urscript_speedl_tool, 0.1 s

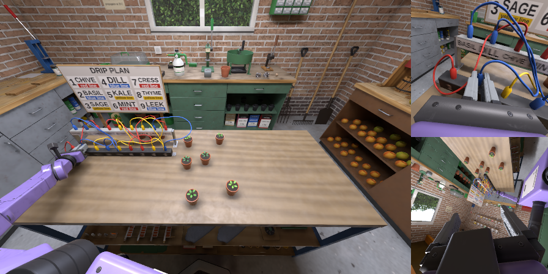R 422 47 72, -65 51 56, -37 44 -82, 94. L -670 542 519, -23 26 94, 97 0 24, 14. Base. Head 15 42. Camera 608, 0 67 74, 100 0 0

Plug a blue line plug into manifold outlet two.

speedl(in_tool([0.000, 0.000, 0.000, 0.00, 0.00, 0.00]), a=5) # right
rq_move(0) # right
speedl(in_tool([-0.003, -0.001, 0.003, 0.00, 0.00, 0.00]), a=5) # left
rq_move(255) # left
set_base([0.000, 0.000, 0.00])
set_head([0.00, 0.00])
